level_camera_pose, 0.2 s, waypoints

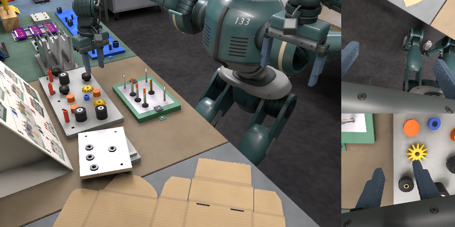R -259 557 1018, 1 100 0, -72 0 -69, 42. L 269 374 669, 0 100 0, -70 0 71, 110. Base. Camera 657, 0 60 80, 100 0 0
R435639505501600500428500431042 L567593417500600500430500571110 B500500500

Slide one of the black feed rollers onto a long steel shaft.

R422641508500600500425500433046
